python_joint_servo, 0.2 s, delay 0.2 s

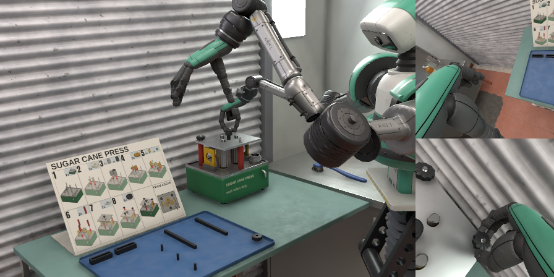R joints 33 56 8 57 44 -69 -8, 482 -685 228, 0 0 -100, 91 -42 0, 23, tips 13 29 124, 23 67 125, 6 66 125, -9 40 60, -21 40 54. L joints 89 41 -44 95 62 -109 38, 504 208 526, 0 0 -100, -100 0 0, 96, tips 15 12 123, 21 -106 124, 4 -106 125, -13 -107 122, -28 -104 102. Torso joints 446. Base. Camera 403 1315 739, 8 -96 -26, -100 -8 -4
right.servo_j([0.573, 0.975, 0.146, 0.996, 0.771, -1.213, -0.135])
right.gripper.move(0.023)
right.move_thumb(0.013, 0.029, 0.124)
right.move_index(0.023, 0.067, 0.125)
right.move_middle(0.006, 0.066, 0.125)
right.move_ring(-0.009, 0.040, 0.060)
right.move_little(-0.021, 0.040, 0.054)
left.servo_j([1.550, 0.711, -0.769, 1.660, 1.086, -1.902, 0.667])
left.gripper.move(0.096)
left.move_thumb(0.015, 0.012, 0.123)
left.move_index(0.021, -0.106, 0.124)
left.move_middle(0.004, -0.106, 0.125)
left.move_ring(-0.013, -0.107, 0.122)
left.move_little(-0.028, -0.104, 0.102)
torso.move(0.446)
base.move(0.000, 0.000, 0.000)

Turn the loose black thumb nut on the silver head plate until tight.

right.servo_j([0.543, 0.958, 0.122, 1.083, 0.587, -1.238, 0.213])
right.gripper.move(0.008)
right.move_thumb(0.019, 0.061, 0.111)
right.move_index(0.021, 0.052, 0.120)
right.move_middle(0.006, 0.051, 0.118)
right.move_ring(-0.010, 0.041, 0.057)
right.move_little(-0.021, 0.041, 0.052)
left.servo_j([1.550, 0.710, -0.770, 1.658, 1.085, -1.901, 0.666])
